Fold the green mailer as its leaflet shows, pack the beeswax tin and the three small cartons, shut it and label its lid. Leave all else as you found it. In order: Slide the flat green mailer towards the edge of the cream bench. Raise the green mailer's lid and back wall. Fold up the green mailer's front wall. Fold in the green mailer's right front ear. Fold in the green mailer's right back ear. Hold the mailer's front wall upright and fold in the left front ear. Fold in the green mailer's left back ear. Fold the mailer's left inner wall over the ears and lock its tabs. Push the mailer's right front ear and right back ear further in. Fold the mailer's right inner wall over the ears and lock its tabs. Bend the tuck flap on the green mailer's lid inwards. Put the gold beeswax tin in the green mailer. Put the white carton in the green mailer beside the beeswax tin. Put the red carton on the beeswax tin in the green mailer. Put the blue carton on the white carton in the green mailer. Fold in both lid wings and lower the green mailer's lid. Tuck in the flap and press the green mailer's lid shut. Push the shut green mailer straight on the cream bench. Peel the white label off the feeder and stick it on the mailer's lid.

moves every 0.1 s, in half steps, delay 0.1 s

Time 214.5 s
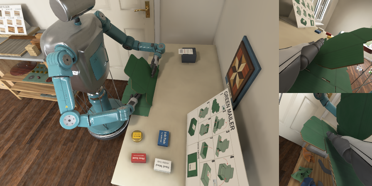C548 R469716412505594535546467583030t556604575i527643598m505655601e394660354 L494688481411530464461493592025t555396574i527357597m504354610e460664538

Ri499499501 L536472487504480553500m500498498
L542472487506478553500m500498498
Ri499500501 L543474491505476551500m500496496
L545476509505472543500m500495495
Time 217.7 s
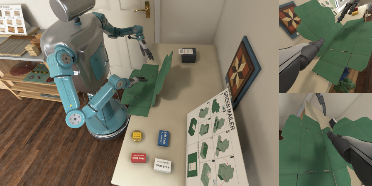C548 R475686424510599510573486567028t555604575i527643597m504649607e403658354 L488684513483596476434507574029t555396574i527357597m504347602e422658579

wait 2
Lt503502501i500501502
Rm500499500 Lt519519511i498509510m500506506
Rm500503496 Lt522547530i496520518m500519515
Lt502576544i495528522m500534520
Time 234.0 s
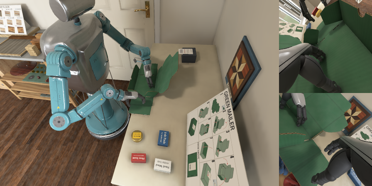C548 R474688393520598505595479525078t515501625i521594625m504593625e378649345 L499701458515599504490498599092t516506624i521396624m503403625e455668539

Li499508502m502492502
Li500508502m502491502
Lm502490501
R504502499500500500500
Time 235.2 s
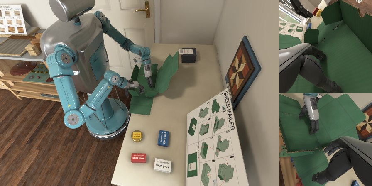C548 R473679415496600498594505535074t515503625i521591625m504592625e409659357 L499701458515599503489498599095t516507624i520400625m505394625e455668539

R482494606496500514500
R476508593497500511500 Lm499507500
R469528570498500507500 Li502506501m499510500
R474552544497500505500 Li503506501m499510500
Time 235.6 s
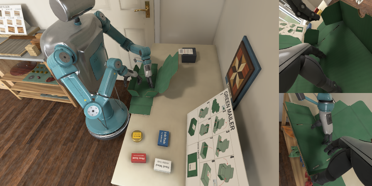C548 R468680434488599495593513534075t515502625i521592625m504592625e420665372 L499701458515599503490498599094t516506624i520400625m504395625e456668539

R487570527499500504500
R508568514497500511500
R525550505494500521500
R534532500490500530500
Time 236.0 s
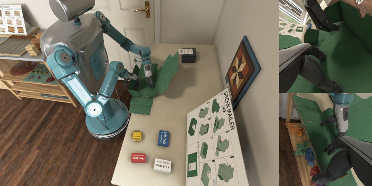C548 R467693438479598492592522534075t515502625i521592625m504592625e419668376 L499701458515599503489498599091t516506624i520400625m504400625e456668539

R537524499487500533500 Li503506502
R533522498490500528500 L493506511t499495500i502508500m500506500
R521526500493500519500t500503500 L488466516511498503500i501506500
R508522500497500509500 L483426520509494503500t500495500i501506500m500506500
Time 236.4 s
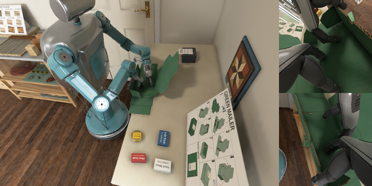C548 R473697438461591486585542532076t515499624i521589625m504591625e428665383 L498699459513599506489496599083t515503625i522406625m504404625e456667540

Rt499504500 L484402522505492503500t500496500i500503500m500504500
Ri500505500 L487416540501486504500t500495500i500504500
Rt499503500i500506500 L493440565496474507500t500498500i500502500
R495516497i500507500m500504501 L493462588493466511500t500496500i500503500m500502500e469500562
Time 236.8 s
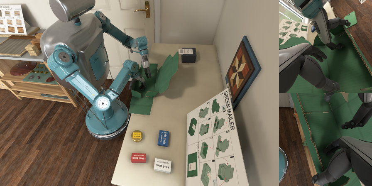C548 R474697438461591486585542532072t515502624i521587625m504589625e428665383 L495681468510599507478495597075t515498624i521409625m504408625e458664545

R495516497497500505500i500508500 L496478595491462511500t500501500i500499500m500501500
Ri500509500m500505501 L500488596491462511500t500501500
Ri500510499 L508496594490462509500t500501500
Ri500511499m500505500 L519504590494464506500
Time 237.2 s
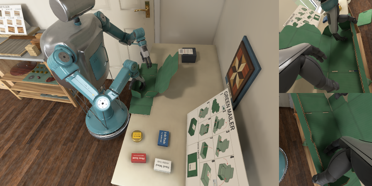C548 R473697438461591486585542532071t515502624i521587626m504590625e428665383 L495678488502600501452500588075t515498624i521408625m504409625e448663561

Rt500501501i500512499m500506500 L532514584497468503500
L542522581501472502500
Ri500513498 L543526581502472501500
Ri500514498 L536520562502478499500e477496520
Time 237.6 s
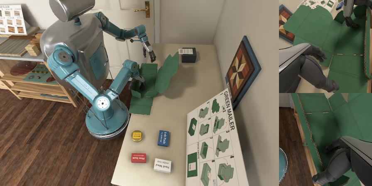C548 R473697438461591486585542532073t515502625i521588626m504591625e428665383 L502681506500600500433500575075t515498624i521408625m504409625e440660571

Rt501502500m501506500 L518510530e487502506
Ri500515497 L506504506500498500500
Ri500516497
hold
Rt501500500i500516497m501506501
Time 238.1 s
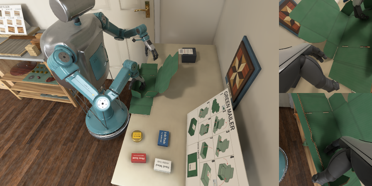C548 R473697438461591486585542532073t516503625i521589625m504592625e428665383 L504683510500600500430500572075t515498624i521408625m504409625e438660571

Rt500499500i500517497
L504502499
Ri500518497
L504502501
hold
Rt499501500i501519497m500506502
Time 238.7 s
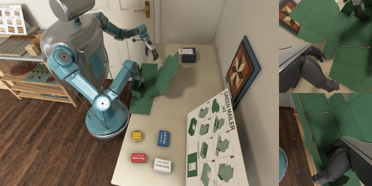C548 R473697438461591485585542532074t516502625i521590625m504592625e428665383 L504683510500600500430500572075t515498624i521408625m504409625e438660571

L498508499502496501500
L475532487507482510500
Ri501519496 L448558474514466519500
L433566472515456523500
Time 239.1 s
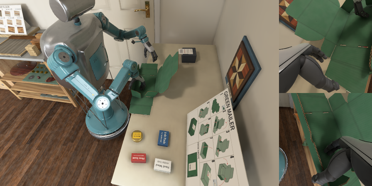C548 R473696438461591486585542532074t515502625i521591626m504592626e428665383 L498689507493600505422491562075t515498624i521408625m504409625e437663568

L429558474514452519500
Rm500506500 L439540473508454514500
Ri501519495 L455522468504456507500
L478510461501460502500
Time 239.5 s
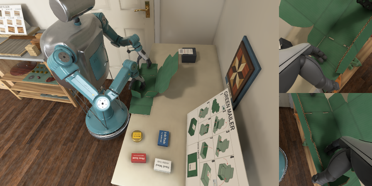C548 R473696438461591486585541532075t515502625i521591626m504592626e428665383 L485697501481598507407479531075t515498624i521408625m504409625e430671559

L500504460499462496500
L534502475498466488500
L557500489498472480500
Rt499500499 L560502477497484478500
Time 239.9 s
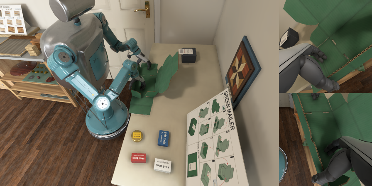C548 R473697438461591486585542532075t515502625i521592625m504592625e428665383 L490698496488599501401488507075t515499624i521408625m504409625e430676550

L551502455499494482500
Rt500499500 L537504436500502485500
L522506428501506489500
Ri500518497m500506500 L503508426500510494500t501499500
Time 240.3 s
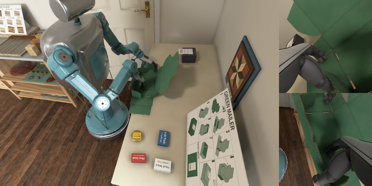C548 R473697438461591486585542532076t515502624i521592625m504592625e428665383 L498698484499600500400499507075t514499624i521408625m504409625e435677540

L487508429499512498500
L477508432500512500500
Rt500501500 L478508442500512500500
Rt500504500i500506499m500501500 L492502500
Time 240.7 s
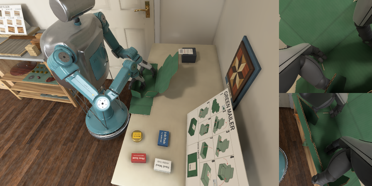C548 R473696438461591486585541532077t515501624i521592626m504594625e428665383 L494699470500600501401500516074t515497624i521408625m504409625e435678531

Rt500508501i500499500m500498500 L508496567t502500500
Rt500510501i500496500m500496500 L516494602498502501500e488484591
Rt500507501i500498500m500498500 L518490605496508501500t501501500
Rt500504500i500499500m500498500 L521486604493524504500t499501500
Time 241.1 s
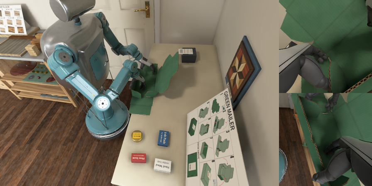C548 R474697438461591486585541532069t515506625i521589626m504590625e428665383 L497698487500600499402500519074t516497624i521408625m504409625e433675548

Rt500502500m500499500 L527482601487540506500
Rt500501500i500501500 L532478599483548507500
Rm500501500 L531478589483546507500
Rt500501500 L521486554489528504500
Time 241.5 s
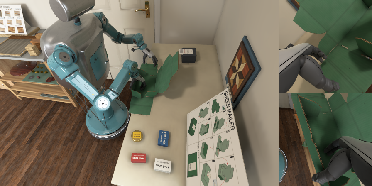C548 R474697438461591486585541532070t515505625i521589625m504590625e428665383 L502694507493599490413499549075t515498624i521408625m504409625e433661573

Rt499500500 L508494519
Ri500502500
hold
Rm500501500
hold
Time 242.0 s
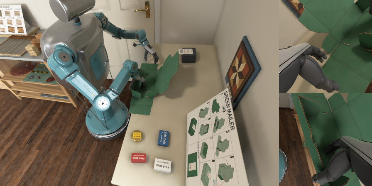C548 R474697438461591486585541532071t515504625i521589625m504590625e428665383 L503693510493599488415500552075t515498624i521408625m504409625e433659575

hold
L500502500
Rt500501500
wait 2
Rt500501500 L546510492492508507500
L588520486483516513500
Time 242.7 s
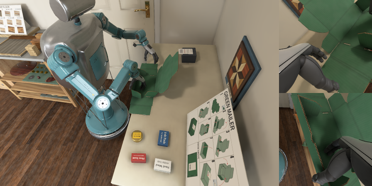C548 R474697438461591486585541532071t515504624i521589625m504590625e428665383 L506694509491599486416499554075t515498624i521408625m504409625e436659574

L603522475481520514500
L586518461483518512500
Ri500503500 L543510441489510505500
L498506432
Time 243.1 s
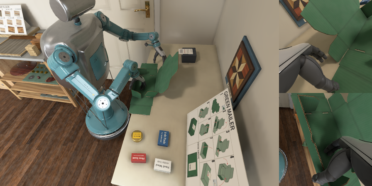C548 R474697438461591486585541532071t515503624i521589625m504590625e428665383 L522697501480595477423499564075t515498624i521408625m504409625e452660562

L454500453501498498500
L428494484503496497500
L416492500503494497500
L415494495505490496500
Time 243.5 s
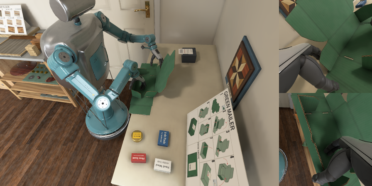C548 R474697438461591486585541532071t515503624i521589625m504590625e428665383 L509696495482596478421500561075t515498624i521408625m504409625e444662565

L424494469513480494500e451524498
L437492444518472490500t500502500i500499500m500497500e468542457
L454494430518470490500t500508500i500492500m500491500
L470500430518474490500t500511499i500490500m500488500
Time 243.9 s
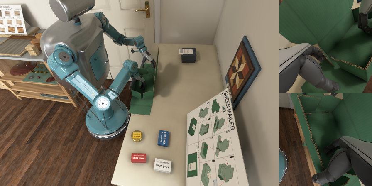C548 R474697438461591486585541532071t515503624i521589625m504590625e428665383 L496695486492599486411499546080t515501624i520405625m504406625e436669559

L485506431517480493500i501491499
L496510432515484493500i502495499m500495500
L499514434513486496500i502495498
L498512444513488496500t502494501i501502500m500504500
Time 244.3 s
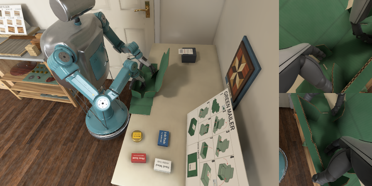C548 R474697438461591486585541532071t515503624i521589625m504590625e428665383 L494697473498600496406500533096t513509623i521396625m504396625e438676542

L501496498510492497500t502492501i500507501m500505500
L505480559503498497500i500509501m500505500
L508476596498510494500t501496500i500507500m500506500
L507478605495522489500i500504500m500505500
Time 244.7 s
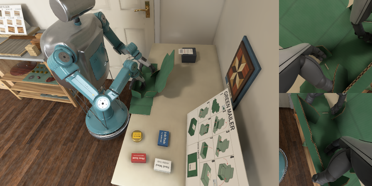C548 R474697438461591486585541532071t515503624i521589625m504590625e428665383 L494694481501600499405502533082t515501624i521405625m504402625e437674548

L508482608491532484500t500494500i500503500m500502500
L509486610490540480500t500499500i500501500m500502500
L505486611487544479500
L502482604487540479500t500502500
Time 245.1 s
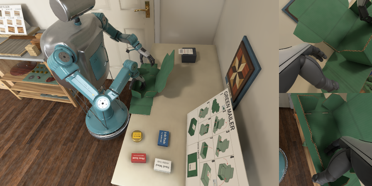C548 R474697438461591486585541532071t515503624i521589625m504590625e428665383 L496690504513599490419517556077t515498624i521407625m504406625e427655581

L503484564492526486500
Lt500501500
hold
hold
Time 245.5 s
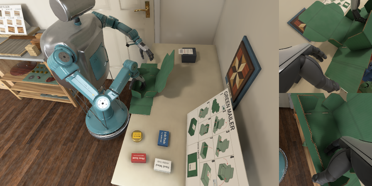C548 R474697438461591486585541532071t515503624i521589625m504590625e428665383 L496688512518597484427524564078t515499624i521407625m504406625e424640591

hold
Le489520491
Le474548477
Le464566463
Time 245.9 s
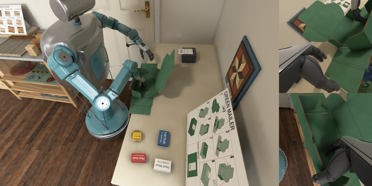C548 R474697438461591486585541532071t515503624i521589625m504590625e428665383 L496688512518597484427524564078t515499624i521407625m504406625e422645589

Le463568455
Le465568448
Le469568440
Le471566433
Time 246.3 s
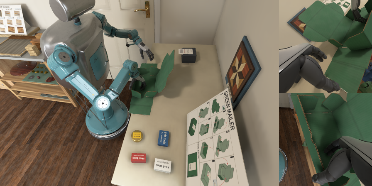C548 R474697438461591486585541532071t515503624i521589625m504590625e428665383 L496688512518597484427524564078t515499624i521407625m504406625e414659578

Le476562428
Le480558422
Le485554417
Le492550412
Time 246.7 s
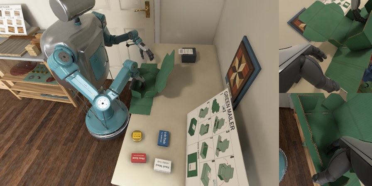C548 R474697438461591486585541532071t515503624i521589625m504590625e428665383 L496688512518597484427524564078t515499624i521407625m504406625e410672562

Le497544409
Le502534410
Le502520439
hold
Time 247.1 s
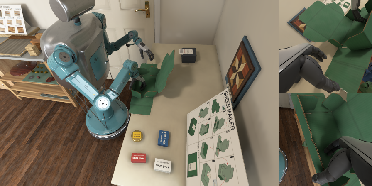C548 R474697438461591486585541532071t515503624i521589625m504590625e428665383 L496688512518597484427525564078t515499624i521407625m504406625e409679545

hold
L500500500
hold
R492516494497502505500 L495506506498502499500t500497500i500504500m500504500
R491518497498508499500 L477520528483510486500t500495500i500506500m500505500
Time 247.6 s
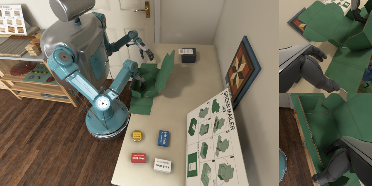C548 R474697438461591486585541532071t515503624i521589625m504590625e428665383 L496688512518597484428524564078t515499624i521407625m504406625e408679545

R489520497498514494500 L459532550469518474500t500495500m500505500
R487520498500516492500 L450538563463520467500t500499500i500502500m500501500e405466537
R487522500500516492500 L453544567462518466500t500494500i500505500m500502500e430470525
R487522500500518492500 L450552561462516466500t500498500i500501500m500502500e454480508
